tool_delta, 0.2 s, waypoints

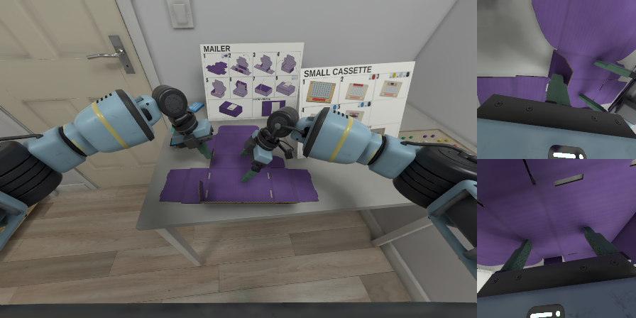R 20 431 355, -47 88 0, 1 1 -100, 103. L -104 398 377, 33 94 1, 94 -33 1, 0. Base. Camera 449, 0 74 67, 100 0 0

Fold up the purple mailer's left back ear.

R508501513502502499501 L502517533498500500500 B500500500
